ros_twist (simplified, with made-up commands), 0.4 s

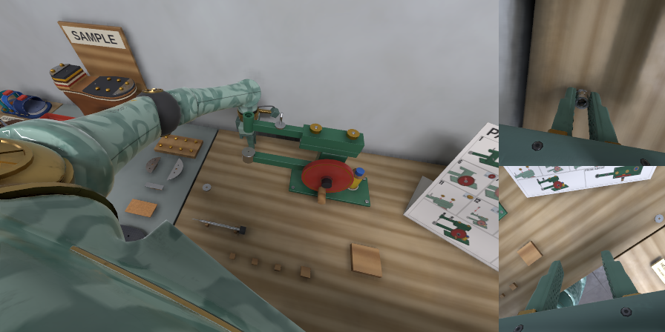R 428 -337 323, 20 1 -98, 0 -100 -1, 49. L 572 364 22, 4 -10 -99, -92 -39 0, 17. Base. Head 36 52. Camera 115 44 602, 50 36 -79, 59 -81 0

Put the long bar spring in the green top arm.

right_twist: {linear: {x: 0.000, y: 0.000, z: 0.000}, angular: {x: 0.00, y: 0.00, z: 0.00}}
right_gripper: {position: 0.049}
left_twist: {linear: {x: 0.001, y: -0.005, z: 0.146}, angular: {x: 0.00, y: 0.00, z: 0.00}}
left_gripper: {position: 0.000}
cmd_vel: {linear: {x: 0.000, y: 0.000}, angular: {z: 0.000}}
head: {pan: 0.00, tilt: 0.00}
